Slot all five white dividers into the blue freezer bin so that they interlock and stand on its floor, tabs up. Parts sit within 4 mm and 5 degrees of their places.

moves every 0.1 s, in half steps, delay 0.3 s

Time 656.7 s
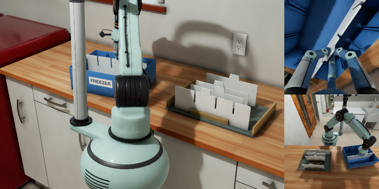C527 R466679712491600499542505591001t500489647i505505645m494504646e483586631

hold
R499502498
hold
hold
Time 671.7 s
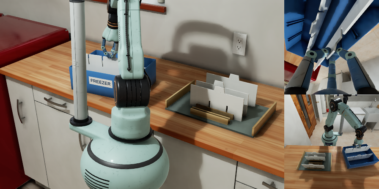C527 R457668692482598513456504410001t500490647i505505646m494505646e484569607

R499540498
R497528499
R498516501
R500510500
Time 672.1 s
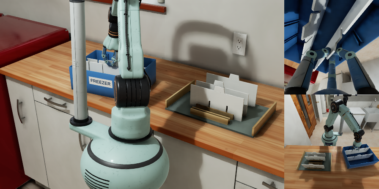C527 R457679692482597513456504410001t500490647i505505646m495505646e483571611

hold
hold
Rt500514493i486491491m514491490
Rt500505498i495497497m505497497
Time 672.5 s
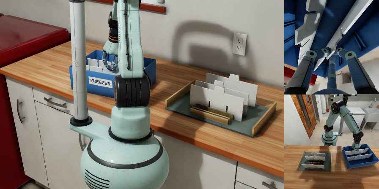C527 R457684692482597513456504410001t500490647i505505646m495505646e483573613

R498498501t500499500i501500500m499500500
R498496501t500497500i503501500m497501500
R500486500t500495500i504502500m496502500
R500472500t500484499i514507500m486507500
R500446500500502500500t500480498i519509500m481510500
R507426496500506500500t500486499i516508501m484508500
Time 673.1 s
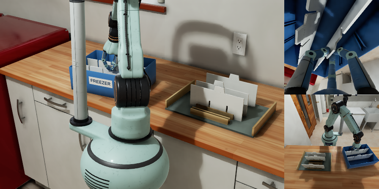C527 R457683691482597513456504410006t500486648i508506646m492506647e483573613

R543432482499524498500
R579450465497544499500
R591474459497560499500t500501500
R586492462497570499500i501500500
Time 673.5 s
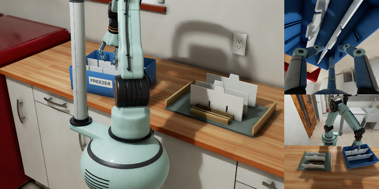C527 R458670691482597514452504412042t500469646i524514646m476515647e484570608

R583500464497574499500
R582500466497574499500
R581500465497574499500
R581502465497574499500
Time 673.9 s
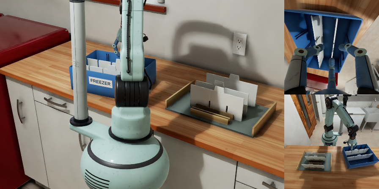C527 R477665683490598519418503442045t500469646i526516647m474516647e489565595

R582502466496574497500
R582500466497574499500
R580500467497572499500
R579502465497572499500
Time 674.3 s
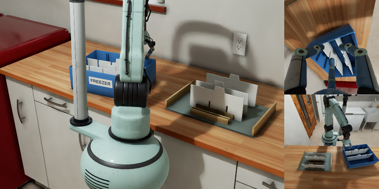C527 R495666675500598520400501493045t500469646i526515647m474516647e491562587

R581502465497574499500
R582500466499574498500
R583500468500574500500
R582502466498574501500
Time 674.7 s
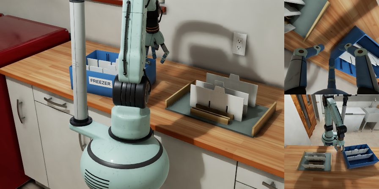C527 R512666668509598515411501546045t500469646i527515647m474516647e492562584

R582502466498572501500
R582500466500572500500
R582500466500574500500
R582500466500574500500
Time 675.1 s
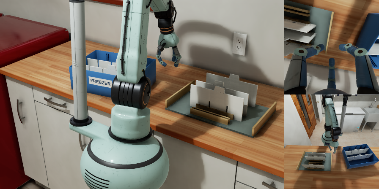C527 R528666661514599509443500582045t500469646i527515647m474516647e494562584

R582502466500572500500
R582500466500572500500
R588502465500572500500
R591504463500568500500
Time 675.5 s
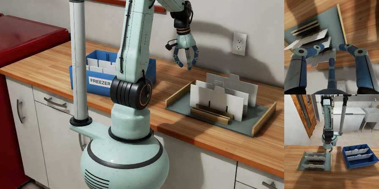C527 R548666653515599500501500600045t500469646i527515647m474516647e498563586

R589508463499552498500
R580512467499532498500
R561512475499516498500
R541508483
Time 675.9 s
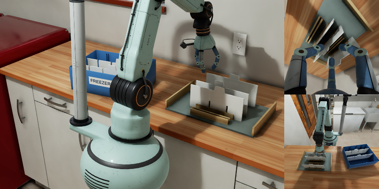C527 R567666645511599493550500586045t500469646i527515647m474516647e506566591

R522504491
R511504494502500499500
R504502498
hold
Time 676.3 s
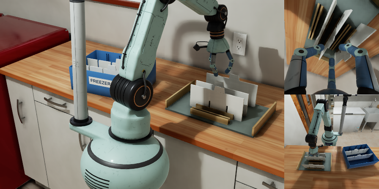C527 R579668640511599492560500580045t500469646i527515647m474516647e513568593

hold
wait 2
R500508500t500511500i489494500m510494500
R499520498
R499534498t500509500i493496500m507495500
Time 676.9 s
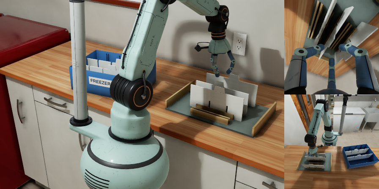C527 R580669640511599492560499580045t500469646i527515647m474516647e514569593

R499540498t500505498i493496497m506496497
R497540499t500503500i498499500m502498500
R497536499t500505498i492495497m507496497
R499530498t500510496i486492493m513493494
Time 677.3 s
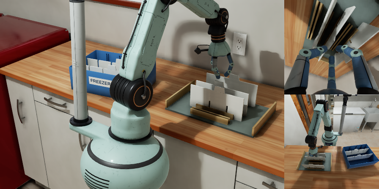C527 R580672639511599492560499580027t500478647i519511647m481511647e515569594

R500522500t500499501i501500501m499501501
R500512500t500497502m496502502
R500504500t500494504i510505505m492504505
Rt500498501i505503502m496502502
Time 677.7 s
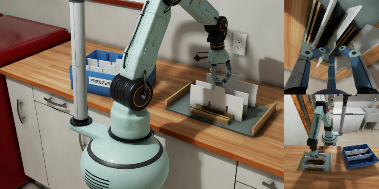C527 R580680639511599492560500580016t500483645i513508645m486508645e518571596

Ri502501500m499501501
Rt500507500i495497500m505497500
Rt500506500
Rt500506500i495497500
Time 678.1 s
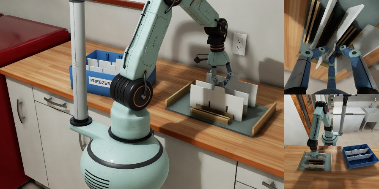C527 R580682639511599492560499580021t500481647i516509647m484509647e518571597

Rt500506499i494497499m505497499
Rt500501500i495497500m505497500
Ri499499499
Rt500500499m505496499
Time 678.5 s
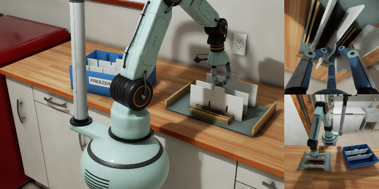C527 R580682639511599492560499580011t500487647i512507647m488507647e518571597

Rt500503499i498498499m502498499
Rt500509496i490494495m509494494
Rt500515493i483490490m516490489
Rt500518490i480487486m520487485
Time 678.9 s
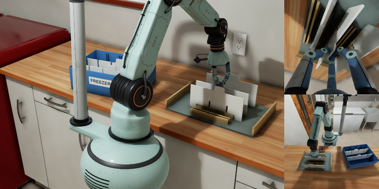C527 R580682639511599492560499580007t500487647i509506646m492505648e518571597

Rt500518490i482488487
Rm518488486
hold
hold
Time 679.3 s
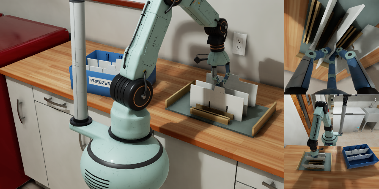C527 R580682639511599492560499580001t500489647i506505646m494505646e518571597

R500486500
R500470500
R500450500
R500432500
R501410497i482488487m517488487
R501398497m518488486
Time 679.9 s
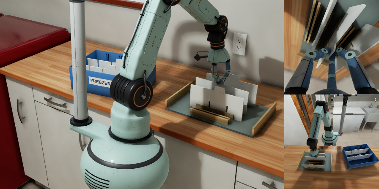C527 R580678639511599492560499580001t500489647i505504646m494504646e517570596

R502396499
R500404500
R500430500
R500456500
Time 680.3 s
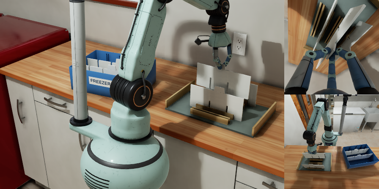C527 R580661639511599493560499580001t500489647i505504645m494504646e511567591

R500480500
hold
hold
hold
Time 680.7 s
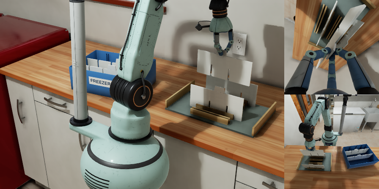C527 R580645639511599493559499580001t500489647i505504645m494504646e508565588

R489500506
R475500513
R452500525500498500500
R429500537500492500500
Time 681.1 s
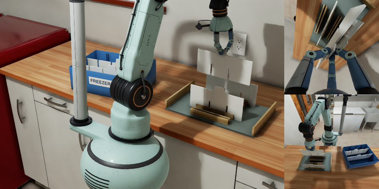C527 R580645639511599493559499580001t500489647i505504645m494504646e508565588

R408498548498482501500
R395498555498470501500
R390500557501462502500
R387500559499456503500
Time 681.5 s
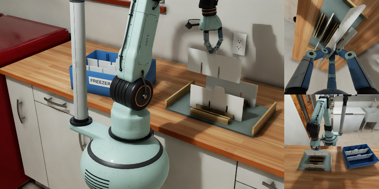C527 R567645645512599493556499583001t500489647i505504645m494504646e504564587

R385500560499452503500
R389500560499452503500
R387500559500452504500
R387500559500452504500
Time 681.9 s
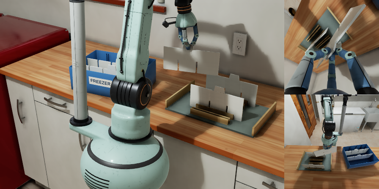C527 R546645656513599495534500594001t500489647i505504645m494504646e497563585

R387498561499452503500
R386498562499452503500
R387500561499452503500
R387500561499452503500
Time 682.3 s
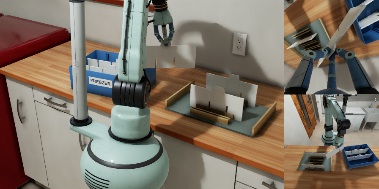C527 R519645671513599499494502600001t500489647i505504645m494504646e494563587

R386500562499450503500
R387500561499452503500
R387500561499452503500
R387500561498452501500
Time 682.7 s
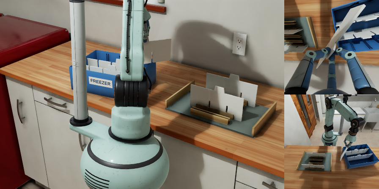C527 R497644682513599502464503593001t500489647i505504645m494504646e490565595

R386500562500452500500
R387502561501454502500
R385500560499456503500
R387500561498460501500
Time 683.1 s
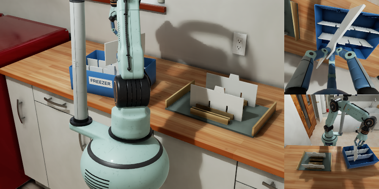C527 R469644696511599505430504571001t500489647i505504645m494504646e483570607

R398506556500472500500
R412510548503484501500
R436508533
R457508522
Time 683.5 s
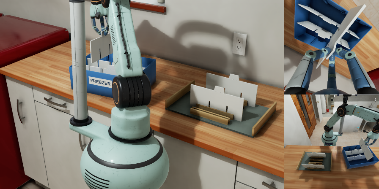C527 R445644709509599507412505547001t500489647i505504645m494504646e472579621

R478506514
R489502508
R495500503
hold
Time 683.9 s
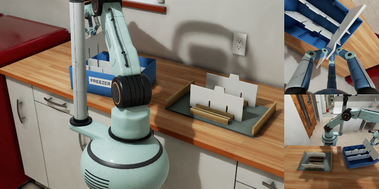C527 R432647716509599508410504543001t500489647i505504645m494504646e463589631

hold
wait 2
R504504498498500501500
R505508497496500502500
R505508497
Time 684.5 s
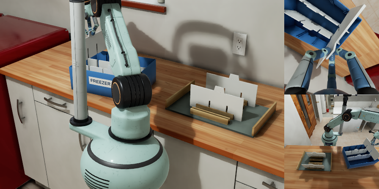C527 R431647716508599508410504543001t500489647i505504645m494504646e461591632

R504510498498500501500
R502514499
R501520502
R502518504
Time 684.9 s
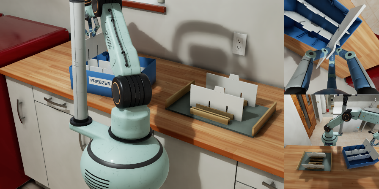C527 R432649716507599507410504543001t500489647i505504645m494504646e462591632

R504514507
R505512509
R505510509
R503512505
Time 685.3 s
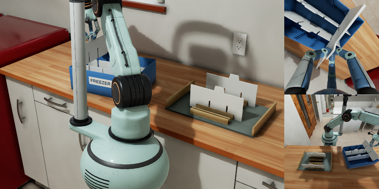C527 R432652716507600506410504543001t500489647i505504645m494504646e462591632

R501516502
R498522496
R496526493502500499500
R494536489505500497500
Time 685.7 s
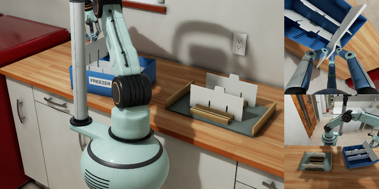C527 R433655718507600506410504543001t500489647i505504645m494504646e463592633

R494542488508500498500
R495544491508498498500
R497544495505500497500
R496544497504500498500
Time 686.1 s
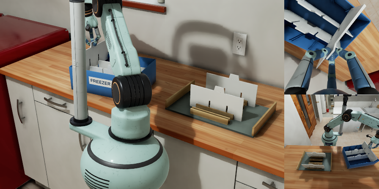C527 R432662716508599509410504543001t500489647i505504645m494504646e462591632

R497544499
R499548498
R499552498
R499542498
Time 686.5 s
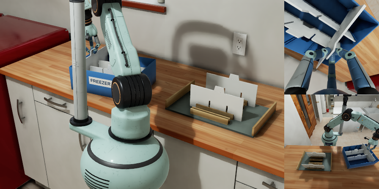C527 R432672715510599512410503543001t500489647i505504645m494504646e462590631

R500526500
R500516500
R499510498
R499504498
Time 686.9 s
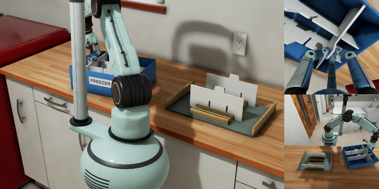C527 R432682715510599512410504543001t500489647i505504645m494504646e461592633

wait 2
Rt500509496i491494494m510494494
R500500500t500499500i499500500m501500500
R500498500t500498500i502501500m498501500
R500496500t500496500i504502500m497502500
R500486500t500491499i510505500m490505499
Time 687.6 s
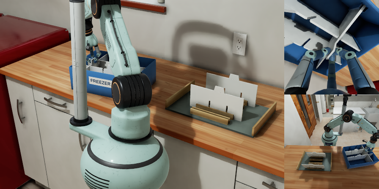C527 R432684715510599513410503543001t500488647i505505646m494504646e461593633

R500470500t500480499i519510501m482510500
R500446500t500485499m483509500
R507428496500502500500t500491500
R541432474498510501500
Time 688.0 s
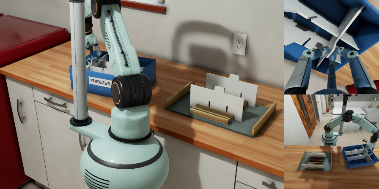C527 R432681715510599512410503543014t500482647i511508646m489508646e461592633

R581450451498518501500
R604472436498528501500i501500500
R612490430496536502500
R612500430495542503500
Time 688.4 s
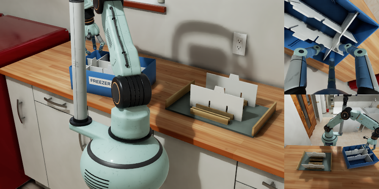C527 R437668712510599512412503547045t500469647i526516647m474515646e464587628

R613500432496546502500
R615500431496546502500
R612500430497546504500
R614502429497546504500
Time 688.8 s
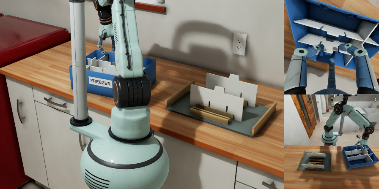C527 R461666697510599507428502570045t500469647i526516647m474516646e477574616

R614500429496546502500
R614500429497548504500
R613500432497546504500
R615502431499546503500
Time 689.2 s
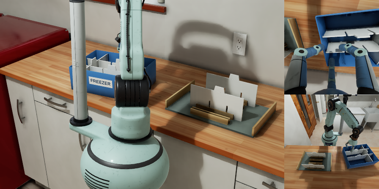C527 R486666682509600503455501590045t500469647i526516647m474516646e487567603

R614502429499546503500
R614500429499546503500
R614500429498548501500
R614502429499548503500
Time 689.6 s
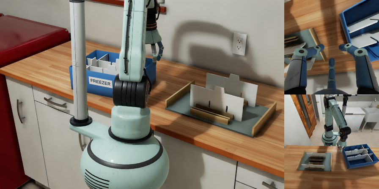C527 R507666669506600500484501599045t500469647i526516647m474516646e493564592

R615500431501546502500
R615500431501546502500
R615502431500544500500
R615502431500540500500
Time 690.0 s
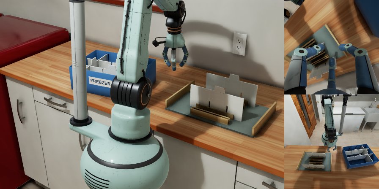C527 R531666654502600499519501598045t500469647i526516647m474516646e496562585

R612504433500536500500
R599508439500524500500
R582512450499514498500
R560512464499506498500
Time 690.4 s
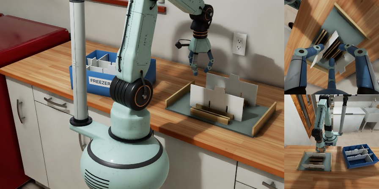C527 R559666637499600500552500586045t500469647i526516647m474516646e502563584

R540510477
R523506488
R512504494
hold
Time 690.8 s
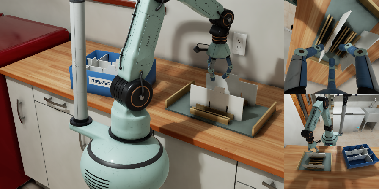C527 R575668627499600501559500580045t500469647i526516647m474516646e509565585

hold
hold
hold
hold
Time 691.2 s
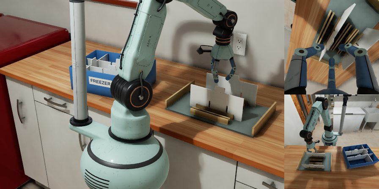C527 R577669626500600500559500581045t500469647i526516647m474516646e511566586

R500510500t500512500i489493500m509494501
R502520499t500513500
R502532499500502500500i493496500m510494500
R502540499502502499500t500505498i493496497m507496497
R500542500t500501499i498499499m502499499
R500538500i499499500m501500500
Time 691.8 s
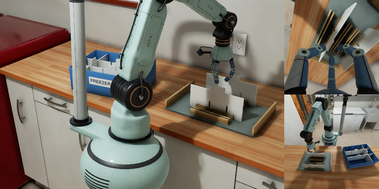C527 R577671626500600500559500581031t500477647i520512647m479512647e512566586

R500528500t500500501
R500520500t500500501
R500512500
hold
